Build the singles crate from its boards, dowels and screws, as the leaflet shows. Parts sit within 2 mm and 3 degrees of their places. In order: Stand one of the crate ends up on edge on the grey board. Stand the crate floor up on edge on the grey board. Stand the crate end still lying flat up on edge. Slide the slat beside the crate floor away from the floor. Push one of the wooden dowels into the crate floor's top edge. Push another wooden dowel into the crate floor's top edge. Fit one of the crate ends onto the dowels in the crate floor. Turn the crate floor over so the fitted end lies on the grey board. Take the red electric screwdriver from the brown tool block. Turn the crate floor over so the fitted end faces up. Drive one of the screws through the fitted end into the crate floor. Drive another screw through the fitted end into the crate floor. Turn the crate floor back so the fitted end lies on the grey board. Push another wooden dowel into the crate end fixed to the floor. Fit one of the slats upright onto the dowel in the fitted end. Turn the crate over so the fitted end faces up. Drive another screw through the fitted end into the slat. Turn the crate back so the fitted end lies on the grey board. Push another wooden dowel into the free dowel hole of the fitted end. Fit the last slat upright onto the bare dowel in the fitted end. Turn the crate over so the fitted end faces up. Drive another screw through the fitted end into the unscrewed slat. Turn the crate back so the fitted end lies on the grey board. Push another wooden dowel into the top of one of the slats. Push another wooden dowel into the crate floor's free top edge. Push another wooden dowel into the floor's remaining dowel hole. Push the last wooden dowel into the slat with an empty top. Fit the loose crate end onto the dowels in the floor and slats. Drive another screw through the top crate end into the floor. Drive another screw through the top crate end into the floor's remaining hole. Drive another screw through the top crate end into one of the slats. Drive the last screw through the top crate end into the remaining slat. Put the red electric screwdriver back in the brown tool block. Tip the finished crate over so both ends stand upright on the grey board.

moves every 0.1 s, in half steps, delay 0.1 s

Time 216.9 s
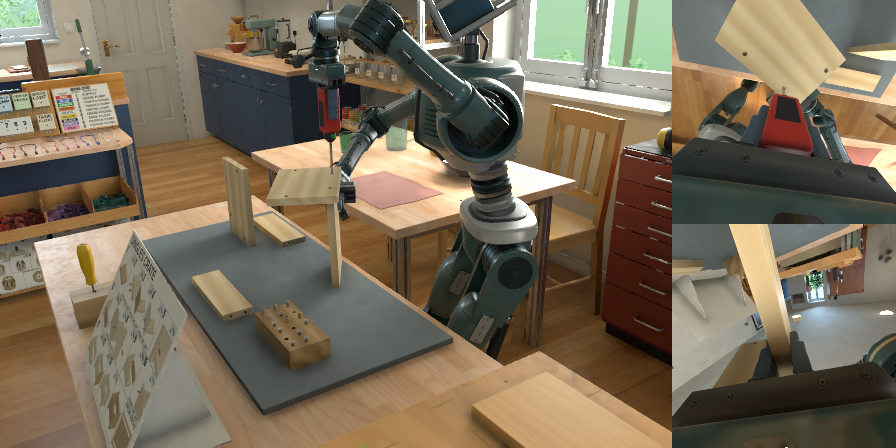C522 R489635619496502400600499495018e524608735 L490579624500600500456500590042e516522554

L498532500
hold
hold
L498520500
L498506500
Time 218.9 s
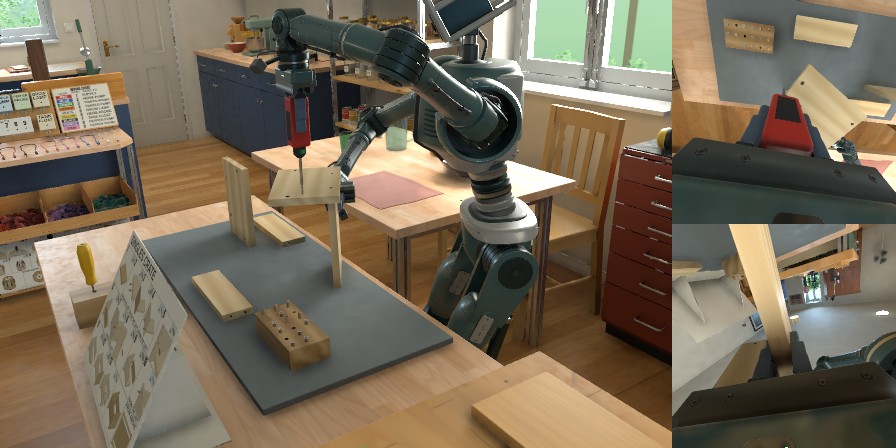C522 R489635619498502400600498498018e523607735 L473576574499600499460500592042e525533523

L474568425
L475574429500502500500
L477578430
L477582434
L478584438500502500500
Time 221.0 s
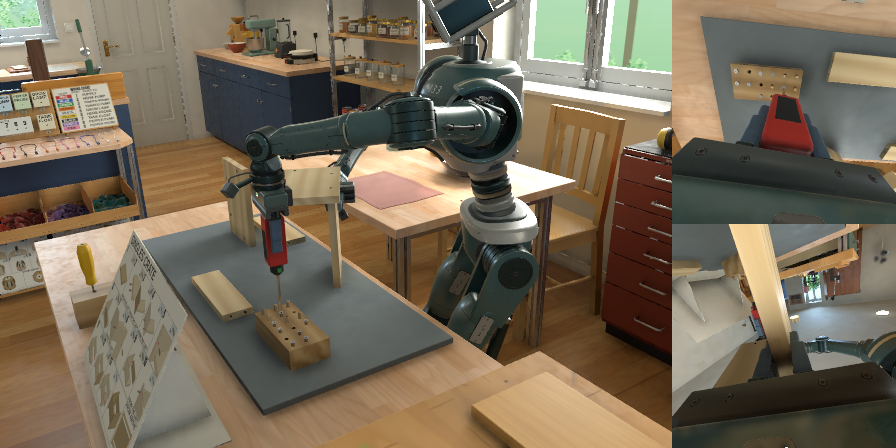C522 R489635619498502400600498498018e523607735 L460627539500600500464500593042e527558508

L500506500
L500506500
L500506500
L500506500
L500506500
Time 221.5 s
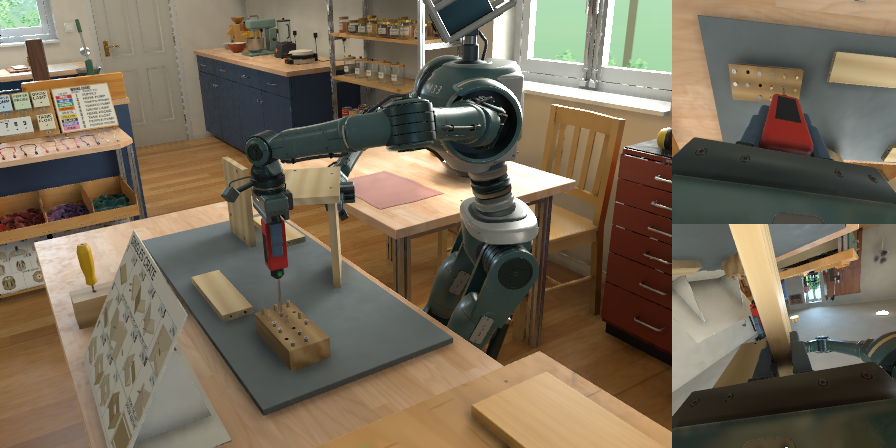C522 R489635619498502400600498498018e523607735 L460629539500600500464500593042e527559508

L500506500
L500508500
hold
hold
hold
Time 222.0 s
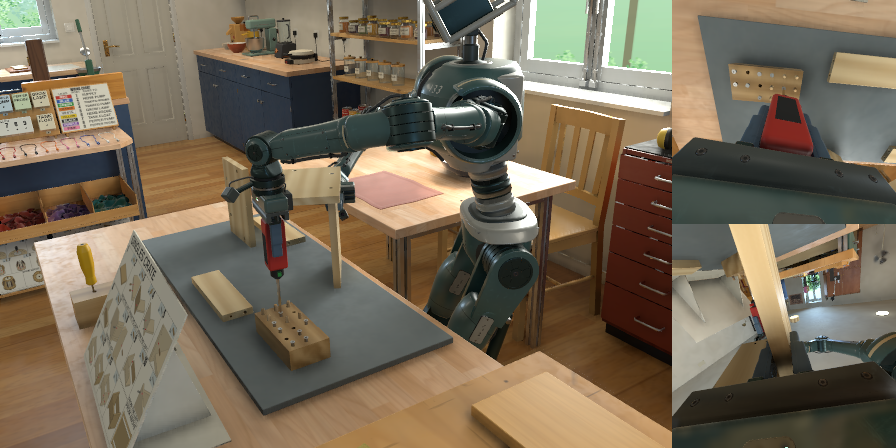C522 R489635619498502400600499498018e523607735 L459629539500600500464500593042e527559508

hold
hold
hold
hold
hold
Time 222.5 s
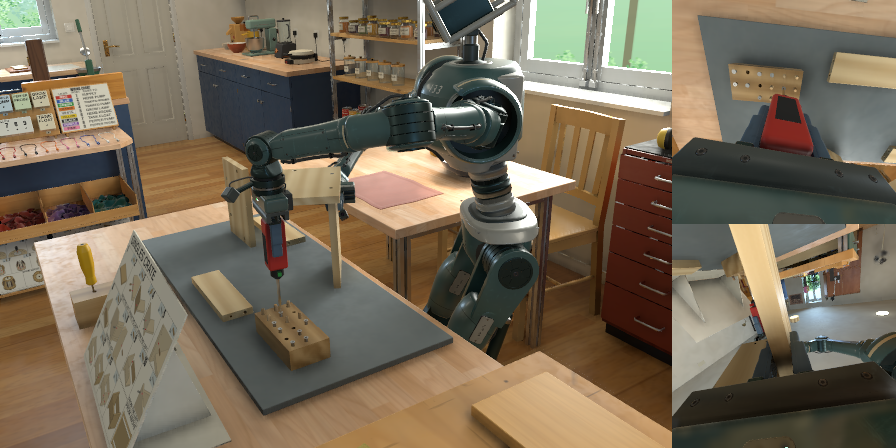C522 R489635619498502400600499498018e523607735 L460629539499600500464500593042e527559508

L502506498
L502504498
L500502498
hold
hold
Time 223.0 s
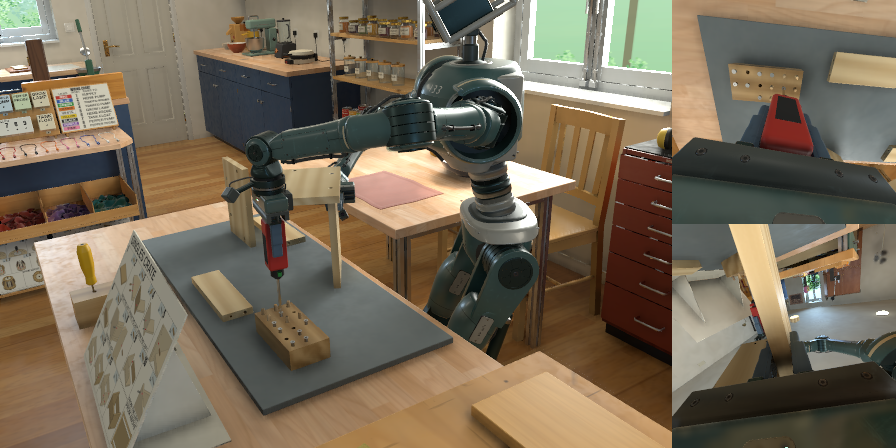C522 R489635619498502400600498498018e523607735 L460629539500600500464500593042e527559508

hold
hold
L500500500
L500496500
L500490500
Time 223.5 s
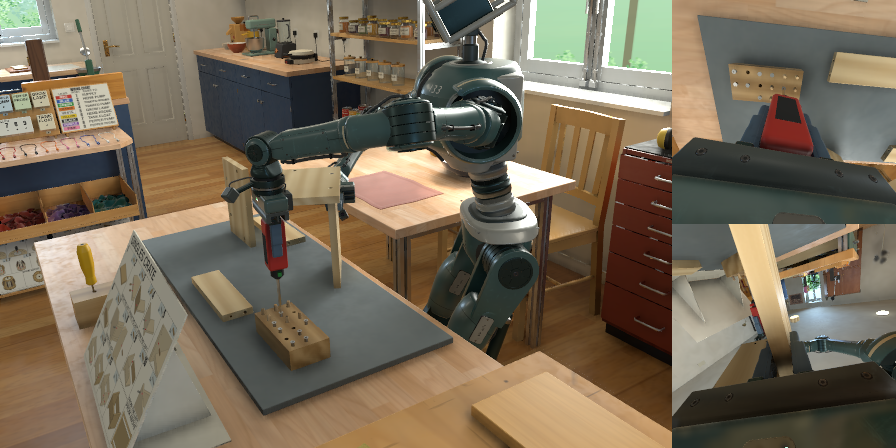C522 R489635619498502400600498498018e523607735 L460629539500600500464500593042e527559508

L500484500
L500478500
L500472500
L500466500
L500464500
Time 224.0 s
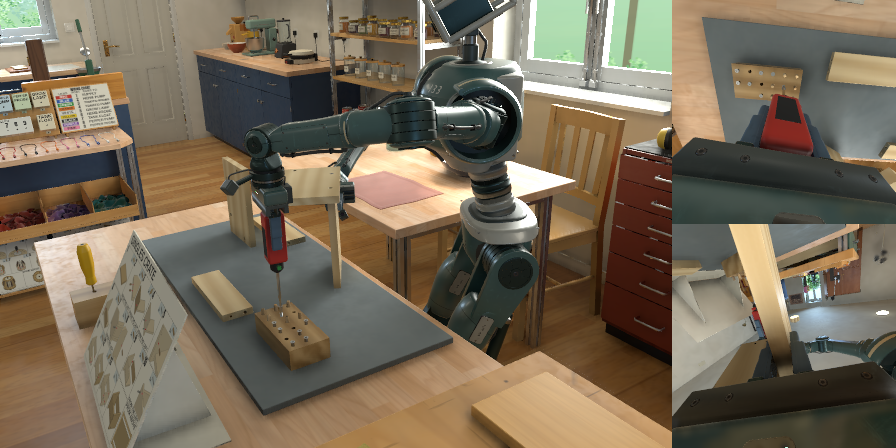C522 R489635619498502400600498498018e523607735 L460625539500600500464500593042e527558508

L500460500
L498456502
L497454506
L496456513
L492464519
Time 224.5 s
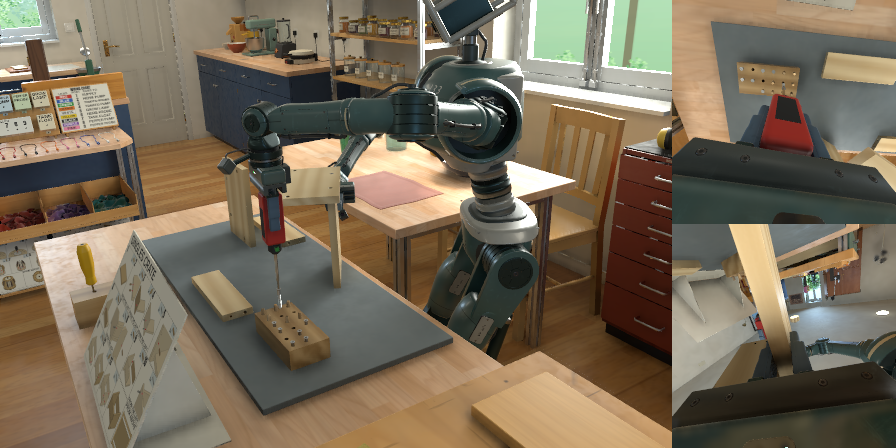C522 R489635619498502400600498498018e523607735 L459614539500600500464500593042e528555508

L491474521
L494486515
hold
hold
hold
hold
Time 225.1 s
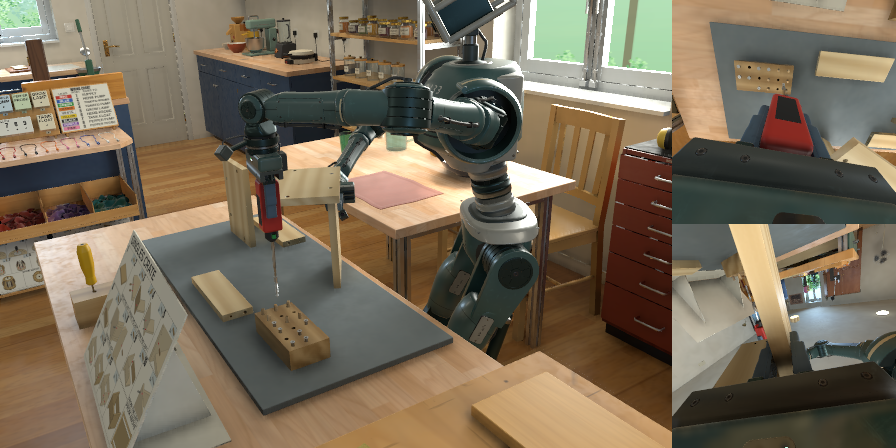C522 R489635619498502400600498498018e523607735 L458610543500600500464500593042e526553511

L507482507
L514466514e508480501
L521446523
L526434529500498500500
L529422537
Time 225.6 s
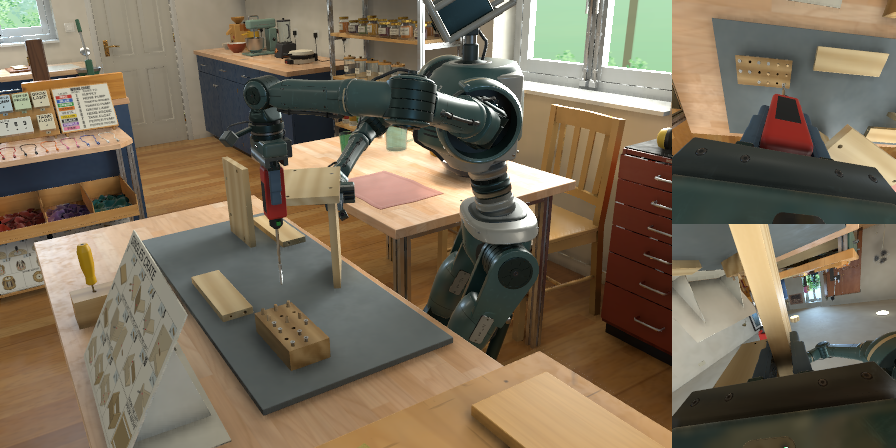C522 R489635619498502400600498498018e523607735 L461602547499600500464500593042e527550511

L532414542500498500500
L533410550
L533410552500498498500
L536414556500498498500e502454528
L536418562500498500500e502452530
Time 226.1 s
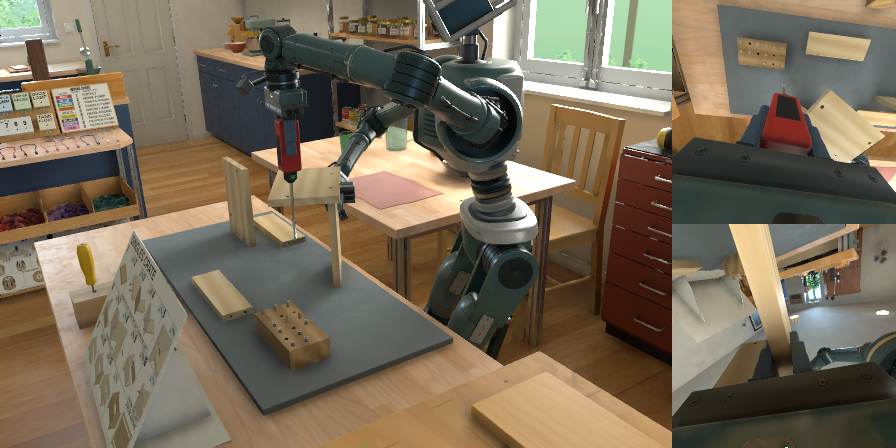C522 R489635619498502400600498498018e523607735 L471577560500600500462500592042e529538515

L539428570500498500500e500456532
L540436575e496458535
L543450579500498500500e497460537
L545460583e497462539
L545476581e497468539
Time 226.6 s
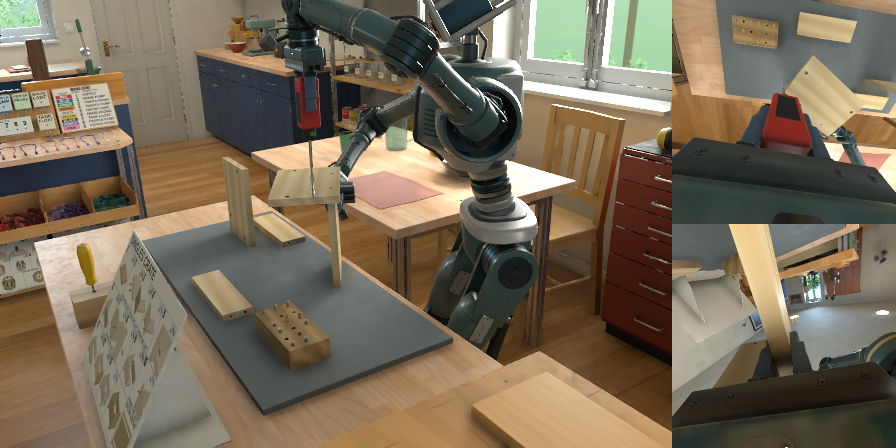C522 R489635619498502400600498498018e523607735 L481563578500600499460500592042e529529523

L540488577502498500500
L534500562
L526508545
L516512528
L508512515
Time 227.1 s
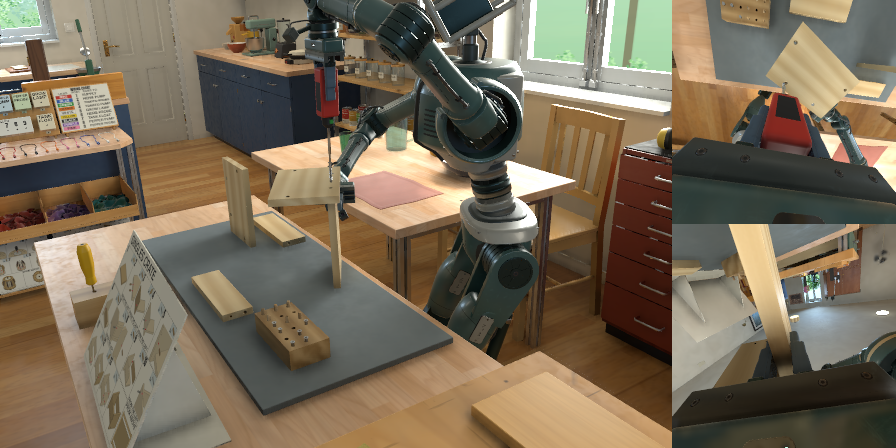C522 R489635619498502400600498498018e523607735 L490562595500600500459500591042e528523531

L503508506
hold
L500498498
hold
hold
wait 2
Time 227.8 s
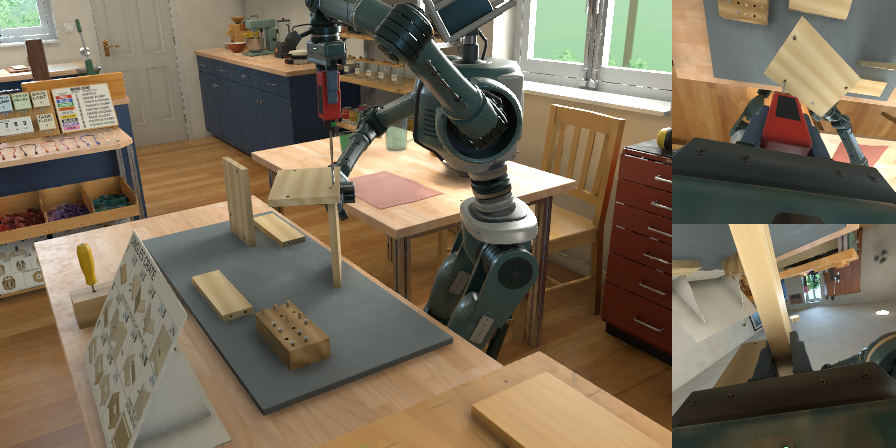C522 R489635619498502400600498498018e523607735 L491564596500600500459500591042e527523531

L496500499
L491502495
L489504495
L494506497
L498512500
L500516500
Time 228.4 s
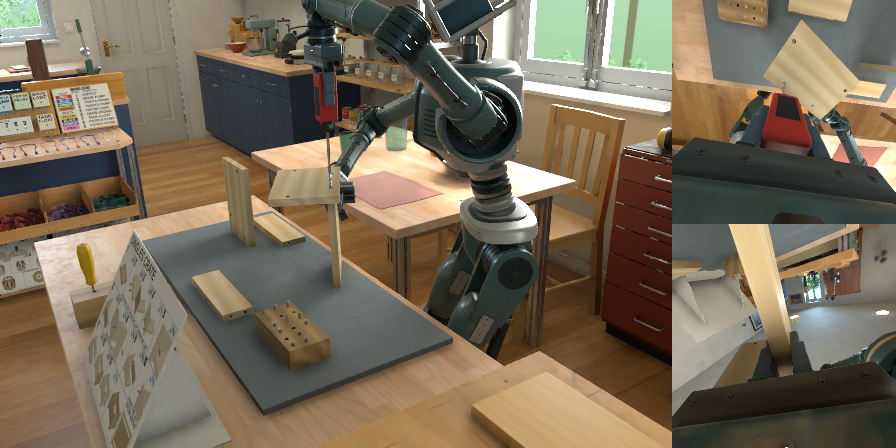C522 R489635619498502400600498498018e523607735 L489565595500600500459500591042e526524531

L500518500
L500516500
L500510500
hold
hold
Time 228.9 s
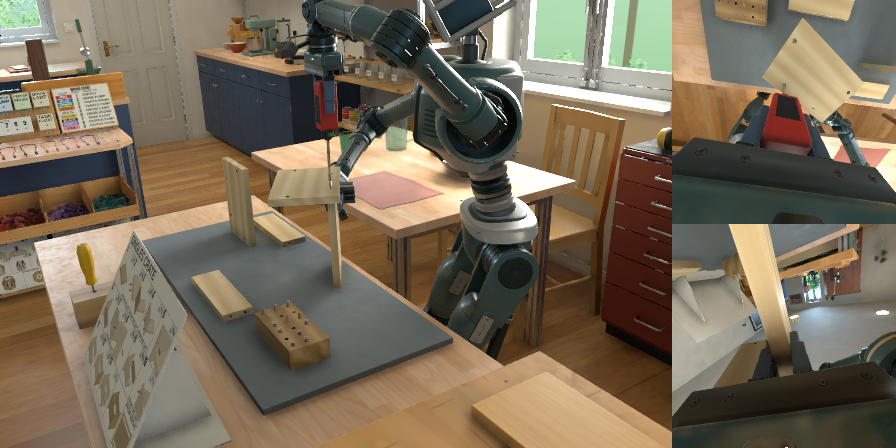C522 R489635619498502400600498498018e523607735 L489569595500600500459500591042e526526530

hold
L502502500
L502514500
L500522500
L500526500
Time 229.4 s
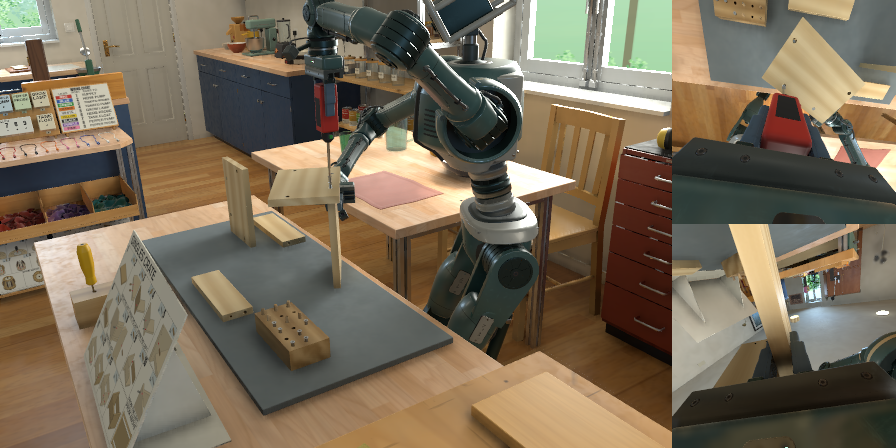C522 R489635619498502400600498498018e523607735 L489570595499600501459499591042e526526530

L500532500
hold
L496532497
L496532497498502498500
hold
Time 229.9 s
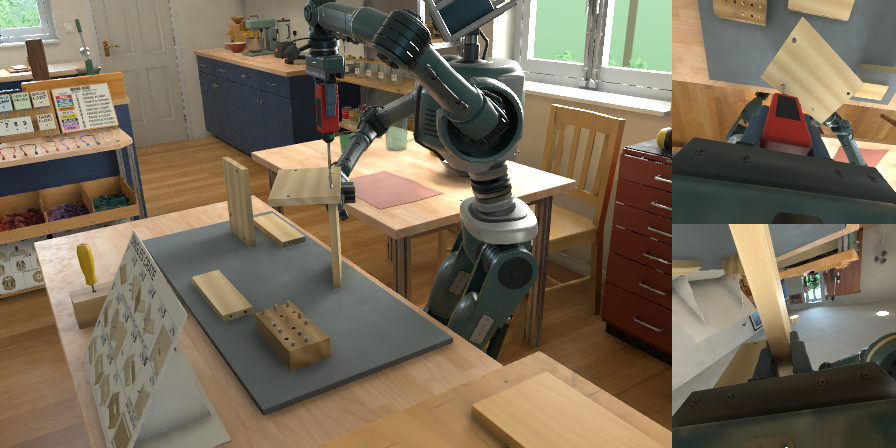C522 R489635619498502400600499498018e523607735 L489571595499600501458499591042e525526529

L498532498
L498534498
L498534498
L496534499
L496534497
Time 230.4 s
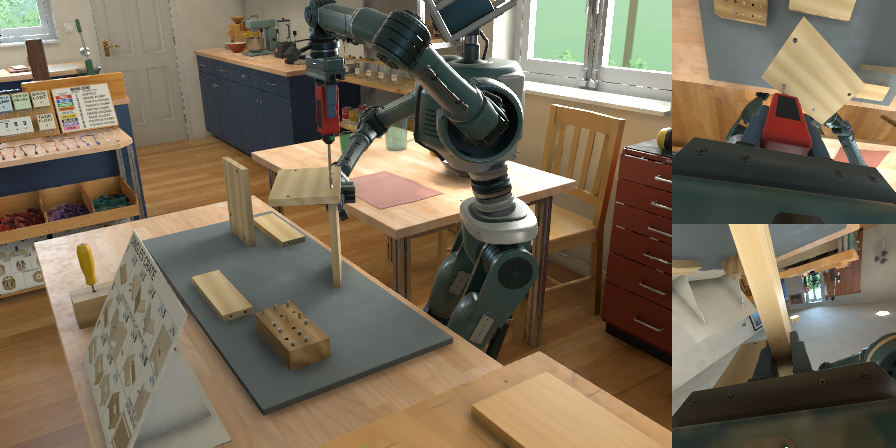C522 R489635619498502400600499498018e523607735 L490571595499600500458499591042e525526530

L496536497
hold
L498536498
L496536499
L496536499
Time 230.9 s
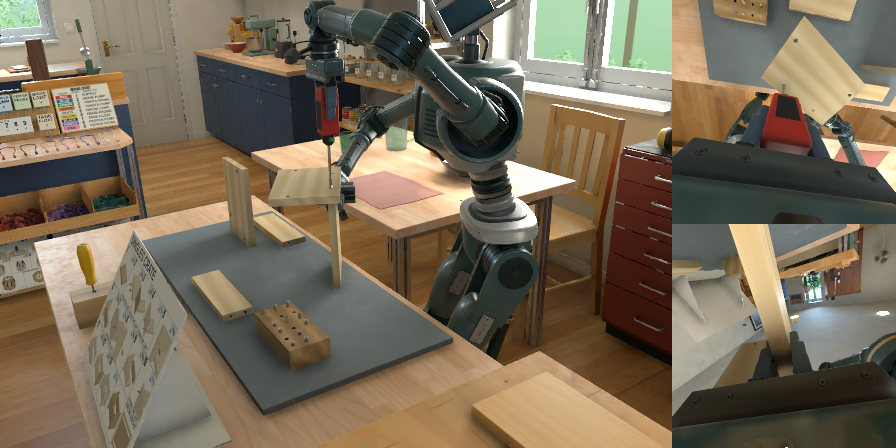C522 R489635619497502400600499497018e524607735 L490572595499600500458499591042e525527529

hold
L498536498
L498536498
L498536498
L496536499
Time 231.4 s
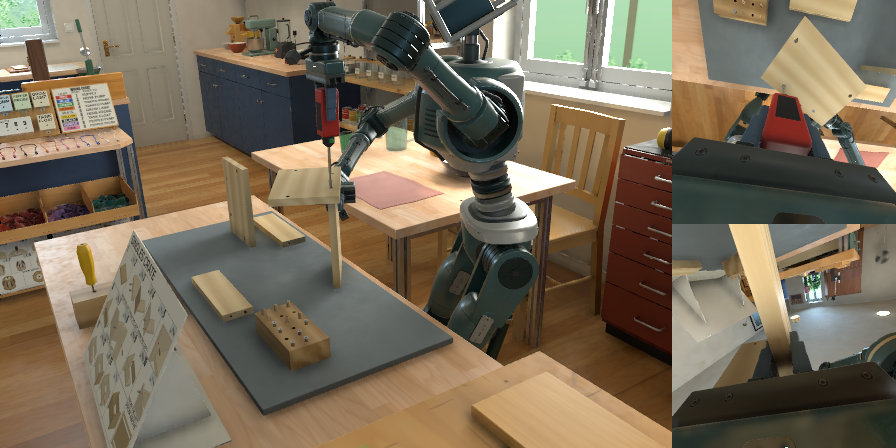C522 R489635619497502400600499497018e524607735 L490573595499600500457499590042e525527529

L496536499
L498536498
L498536498
L498536498
L498536496
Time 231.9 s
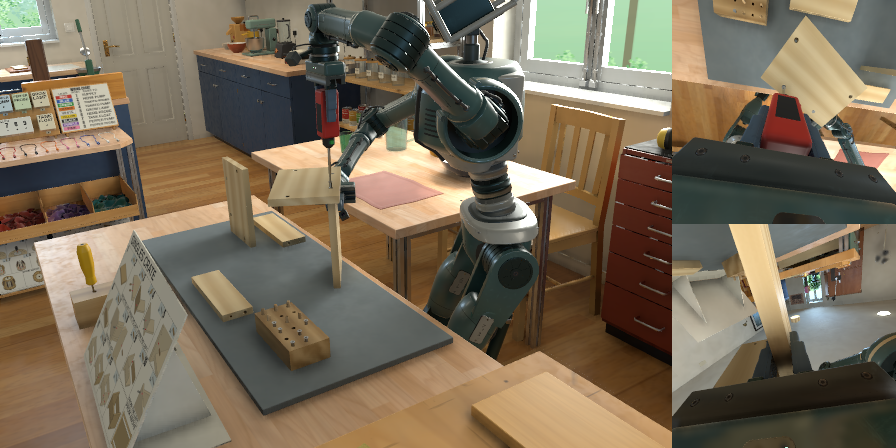C522 R489635619497502400600498497018e524607735 L489574595499600500457499590042e525527529

L498536496
L498536498
L498536498
L498538498
hold
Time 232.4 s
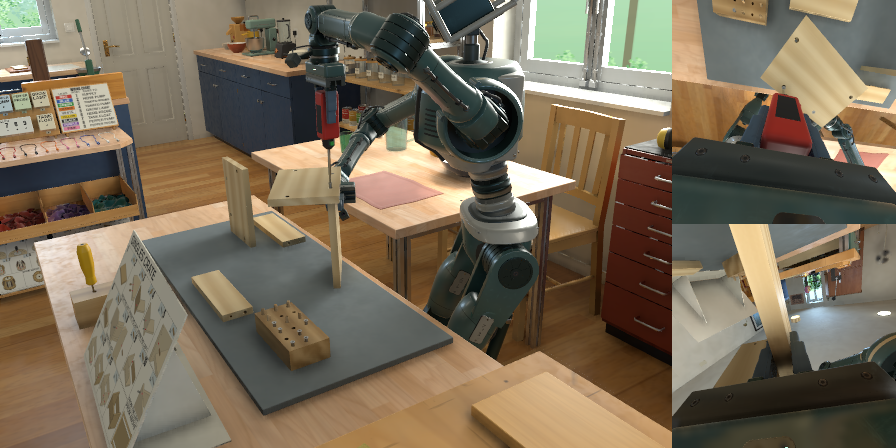C522 R489635619497502400600498497018e524607735 L489575595499600500457499590042e525527529

hold
L498538498
hold
hold
L498538498
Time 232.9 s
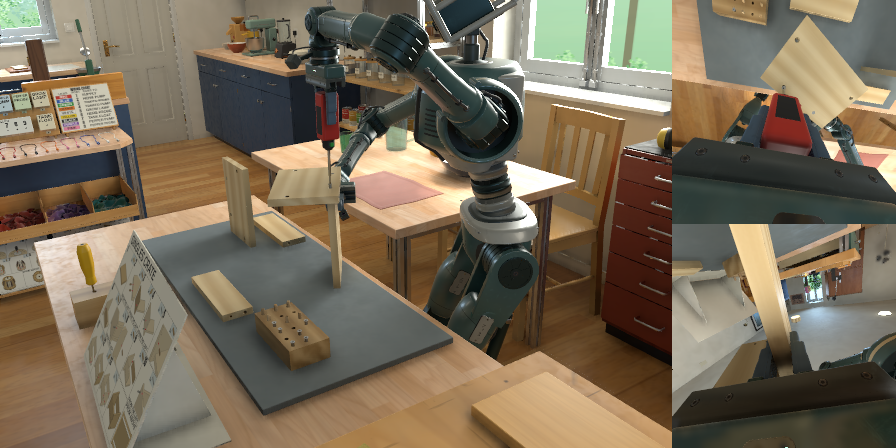C522 R489635619497502400600498497018e524607735 L489575595499600500456499590042e525528529

hold
hold
L498536498
hold
hold
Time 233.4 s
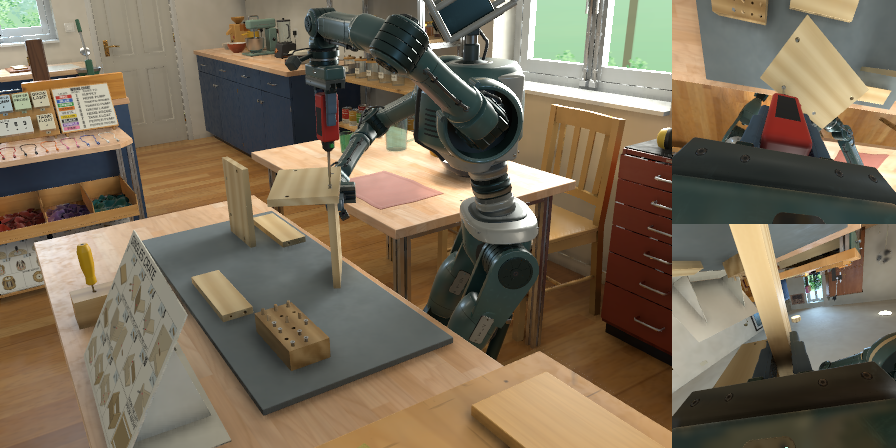C522 R489635619496502400600498496018e524608735 L489576595499600500456499590042e524528529

L500534498
L500534498
L500536498
hold
hold
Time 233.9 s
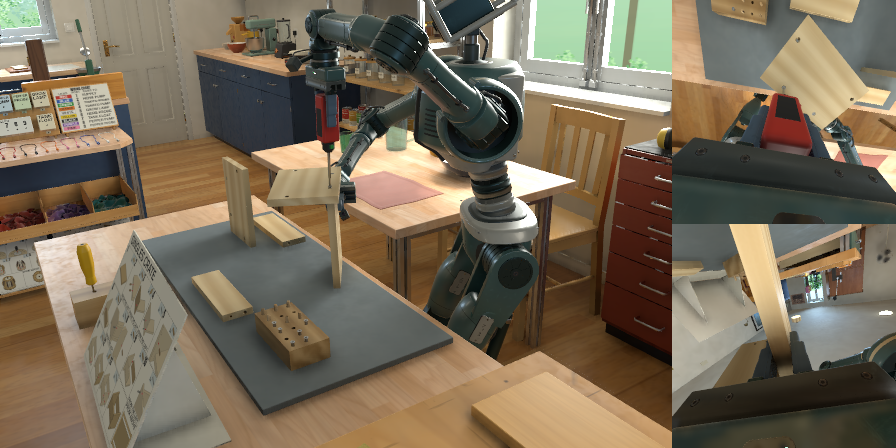C522 R489635619496502400600498496018e524608735 L489577595498600500456499590042e524528529

L498534498
L498534498
L498536498
hold
L500534498
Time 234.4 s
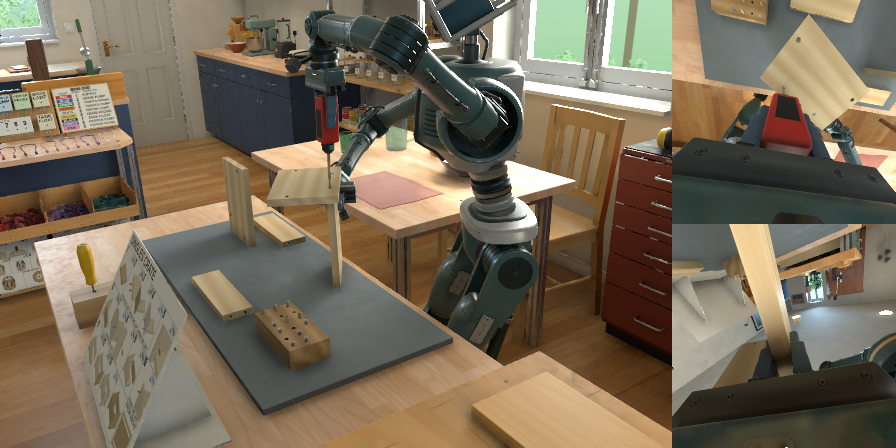C522 R489635619496502400600498496018e524608735 L489577595499600500455499590042e524528528

L500534498
L500536498
hold
hold
hold
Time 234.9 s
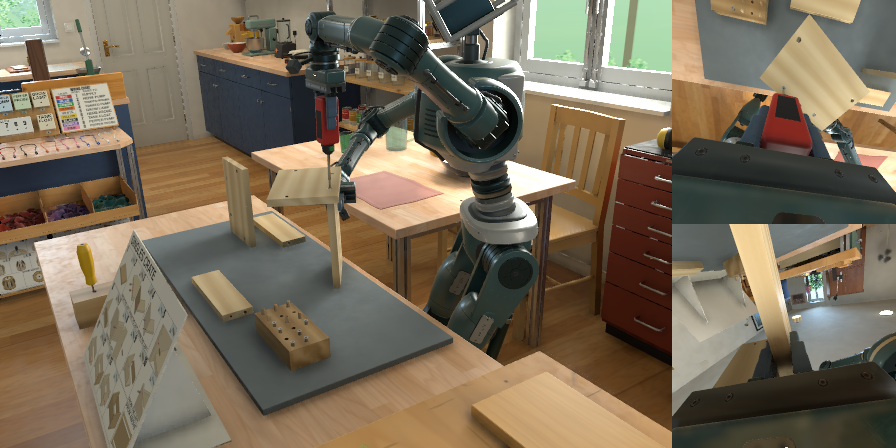C522 R489635619496502400600498496018e524608735 L489578595498600500455499589042e524528528

hold
hold
L500520498
L500508498
L500490498
L504470499
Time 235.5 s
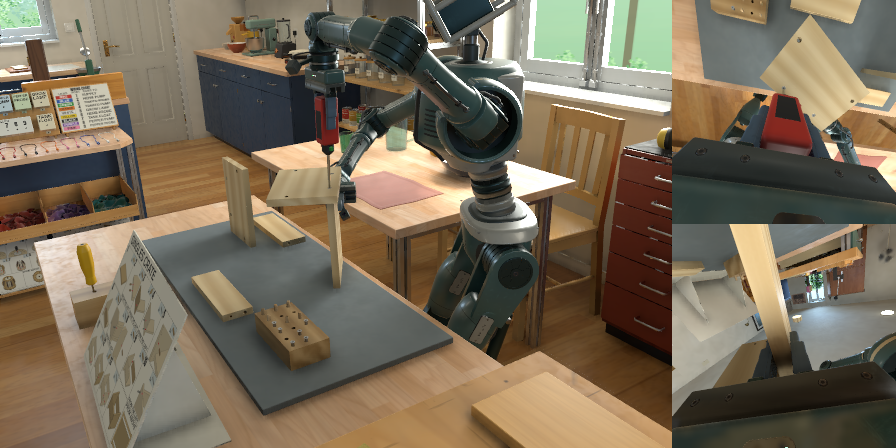C522 R489635619495502400600498495018e524608736 L489578595499600501455499589042e524529528

L516458502499510496500
L535458504499512492500
R500498502 L558470509502510486500
R498486502 L572488513506504481500
R500472502 L573494515506502481500
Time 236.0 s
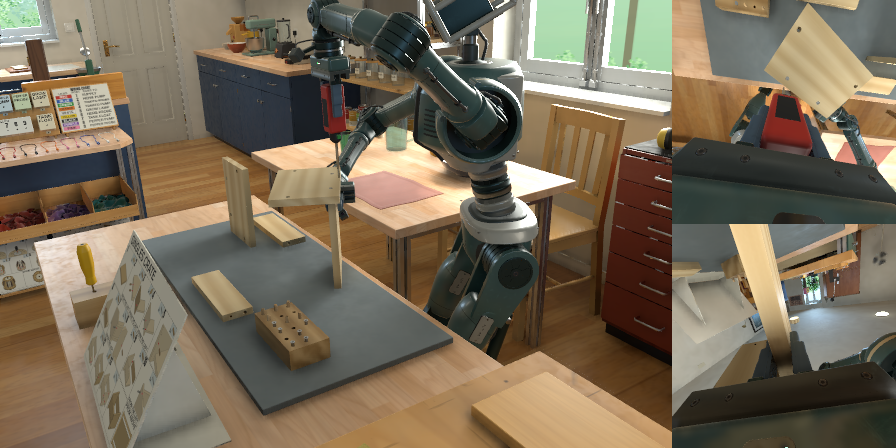C522 R489635618498503400600498498018e523606736 L497571596506600502460501592042e526527528

R504460498 L562496510504500485500
R502460498493500507500 L537498505503500492500
R498466498494500513500
R492478501495498525500
R488490500497498537500
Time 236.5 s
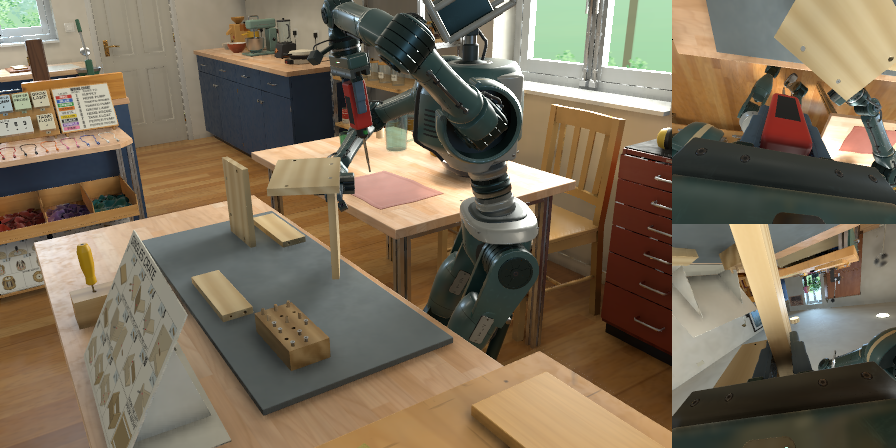C522 R489628618497504400600501497018e523603737 L507570598515599505461502592042e527527526

R484502500496500547500
R484506500497500551500
R484510500499500551500
R484508498499500551500
R484508498497500551500
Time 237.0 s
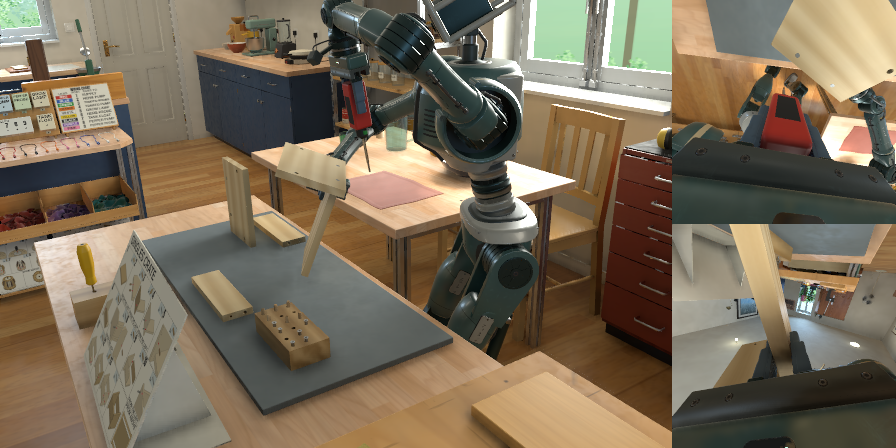C522 R485629619498504400591541499018e523606735 L507570598515599505461502592042e527527526

R484508500496500549500
R482508500498500549500
R482506500499500551500
R484506500497498551500
R484510500496500549500
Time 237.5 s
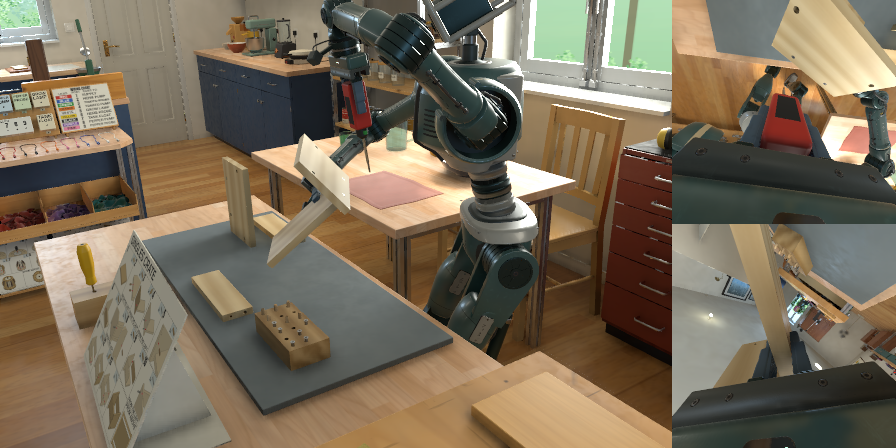C522 R480632619497504400563578501018e524611733 L507570598515599505461502592042e527527526

R482508498496500549500
R482506498496500549500
R484506500496500549500
R484508500496500549500
R484508500496500549500
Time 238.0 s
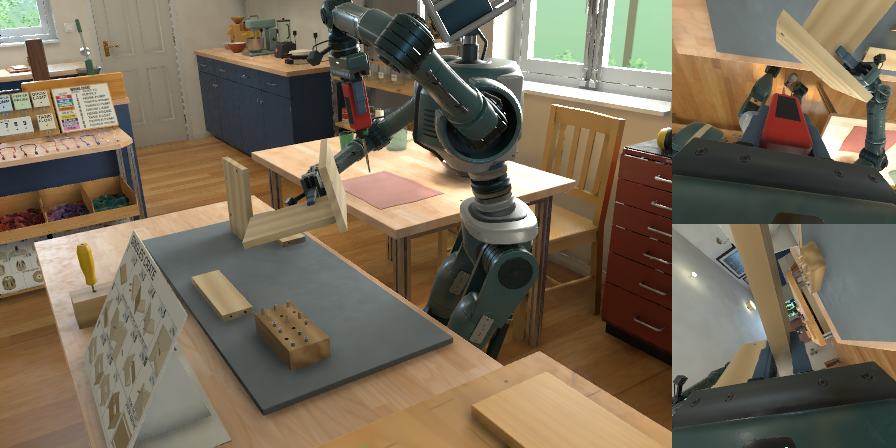C522 R475636619496503400521598503018e525617729 L507570598515599505461502592042e527527526

R482506498496502549500
R484506498496502549500
R484506500496500549500
R484506500496500547500e498512482
R482506500496500547500e498512482
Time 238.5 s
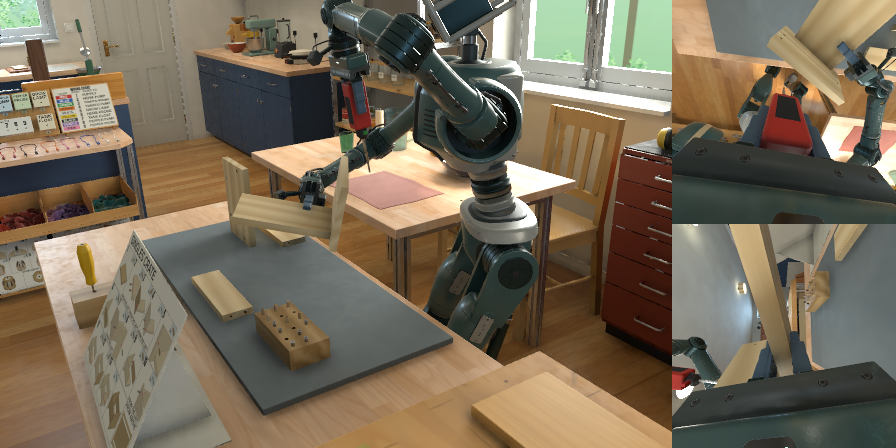C522 R471639619496502400473596503018e526623724 L507570598515599505461502592042e527527526

R482506498496500547500e501516478 Le504496499
R484508500496500549500e503520475
R484506498496500549500e503520475
R484508500496500547500e503520475
R482506498496502547500e503518473
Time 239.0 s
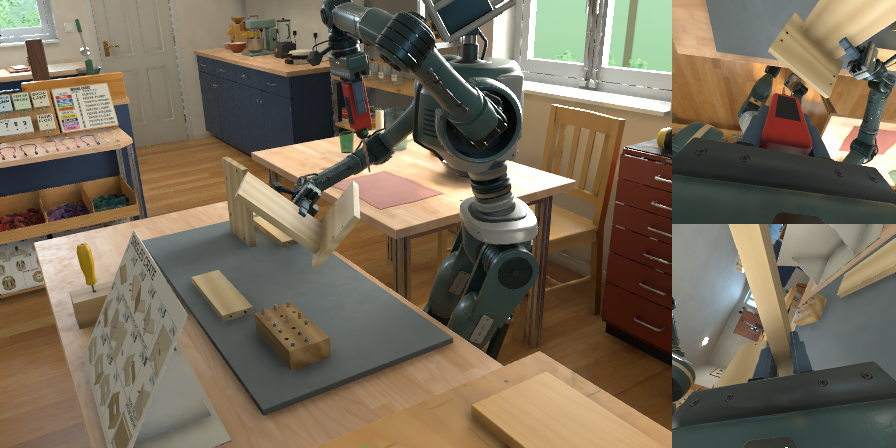C522 R466642619496501400432574503018e526626719 L507571598515599505461502592042e528527527

R482506500496502547500e503516473
R484504500496500547500e499514474
R484508500496500547500e498514472
R484508498496500547500e498514472
R484508498496500545500e496512472
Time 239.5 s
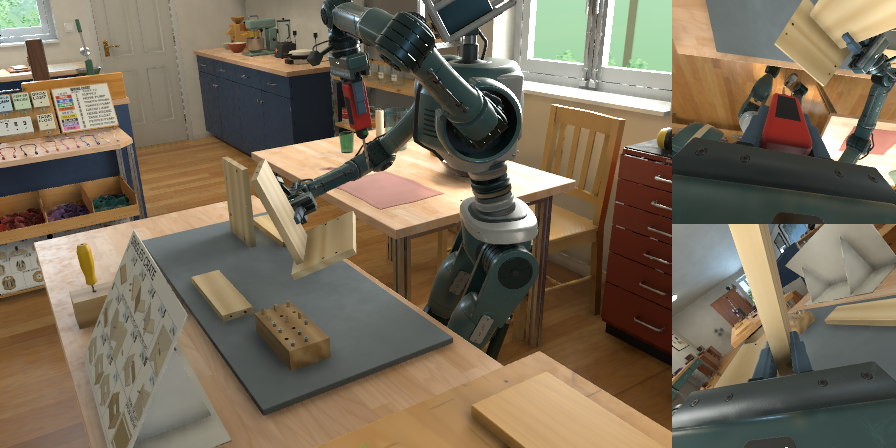C522 R461645619496500400406535503018e525629713 L507571598515599505461502592042e528527527

R486512500495500539500e496510472
R490516501494500531500e498508472
R496518499496500517500e499508478
R498518498497500506500e500506484
R500508500e501504490
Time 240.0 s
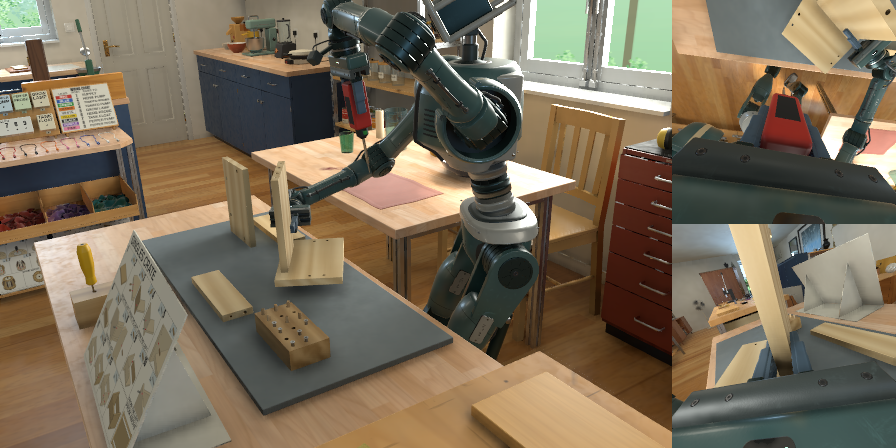C522 R458650619497498400400502503018e524631706 L507570598515599505461502592042e528527527

R500500500e503502494
R502496500496500499500e504502498
Re502502498
hold
hold
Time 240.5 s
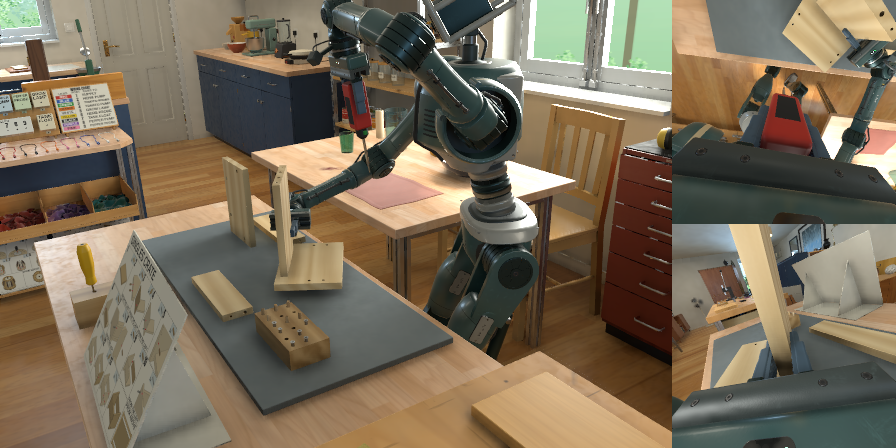C522 R458652619497498400400501503018e524632705 L507571598515599505461502592042e528527527

R502502500494498499500
R504510499492498497500
R504510499492498497500
R502506500
hold
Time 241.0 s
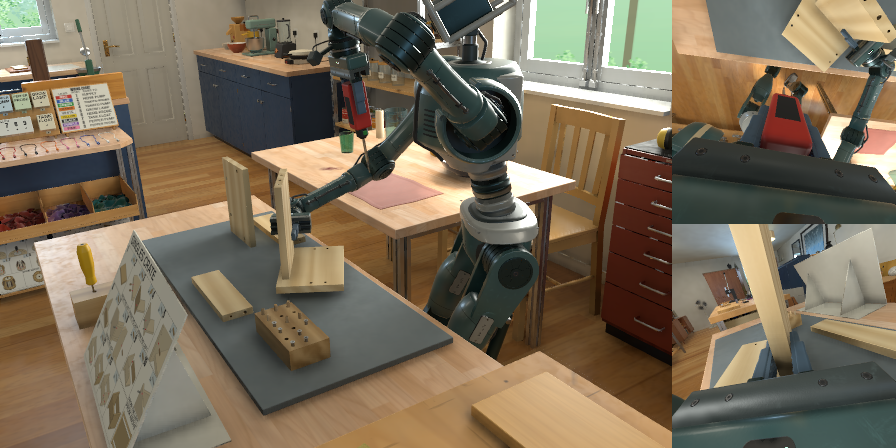C522 R458655619499496400400501501018e524632703 L507571598515599505461502592042e528527527

hold
R502498500
R502500500
R502500500
R502498500
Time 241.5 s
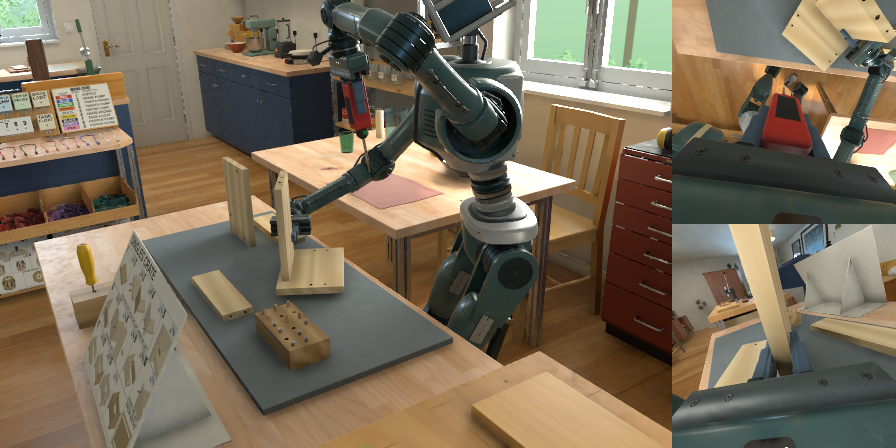C522 R458656619499496400400501501018e524632702 L507571598515599505461502592042e528527527

hold
hold
hold
R500498500
R500504500500500500500
R502506500502500502500
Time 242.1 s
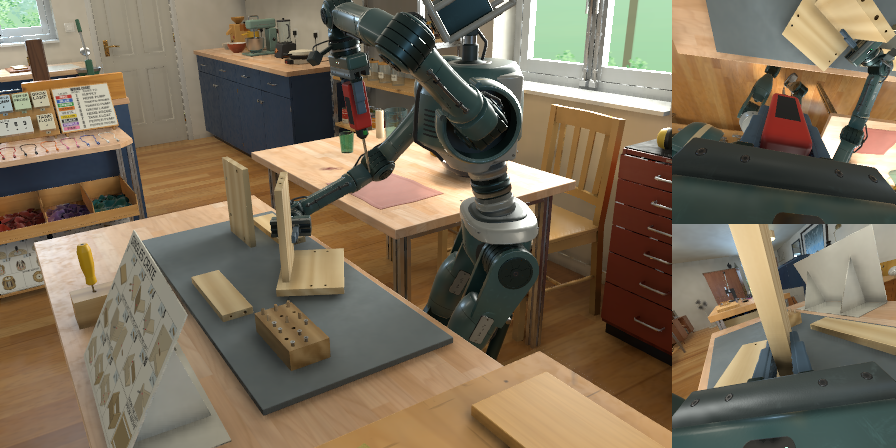C522 R458657619499496400400501501018e524633702 L507571598515599505461502592042e528527527

R502506500504500501500
hold
R502504500
R502504500
hold
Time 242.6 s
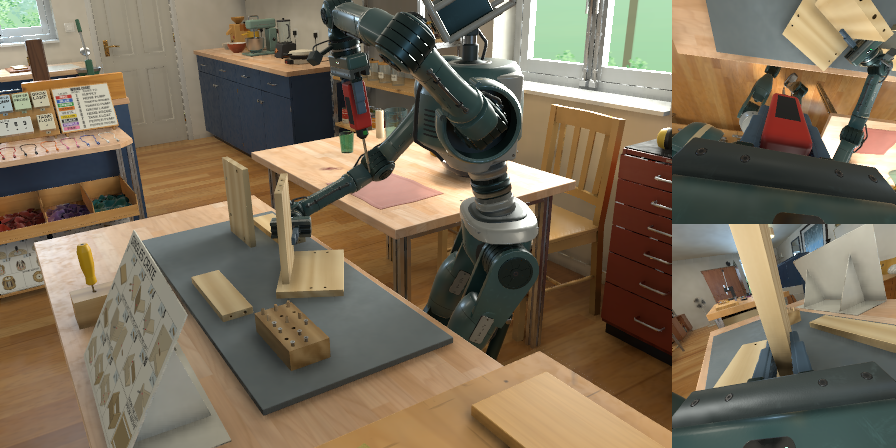C522 R458658619498497400400501502018e524633701 L507571598515599505461502592042e528527527

hold
R502506500509498505520
hold
hold
hold
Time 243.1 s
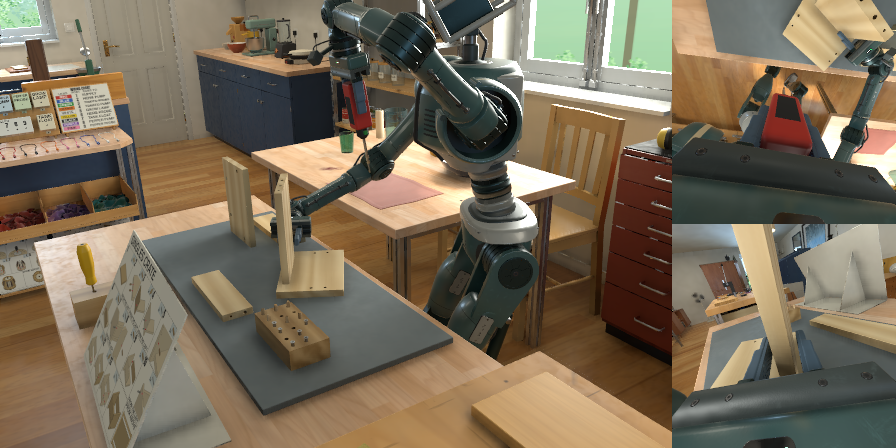C522 R458658619499500400400499501037e523632702 L507570598515599505461502592042e528527527

R500500500502500500500
hold
hold
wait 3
R500502500
hold
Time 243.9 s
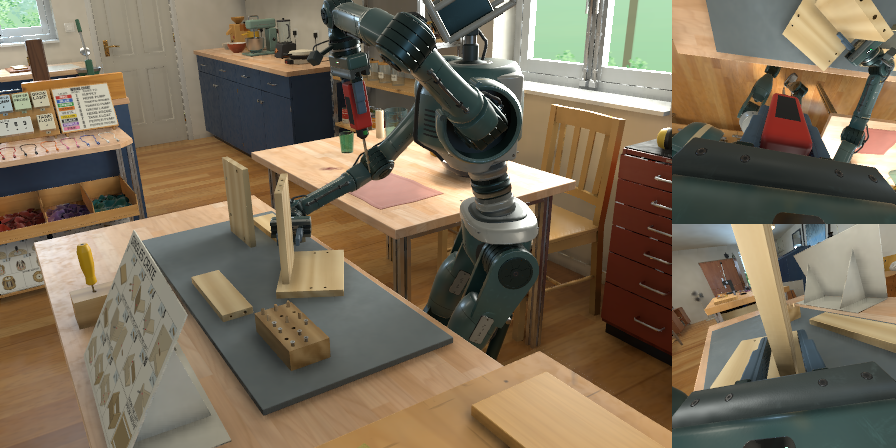C522 R458658619499501400400499501038e523632702 L507570598515599505461502592042e528527527

hold
R500500500
hold
R500500502
R500500514
R500500532
R501500550
R502500560
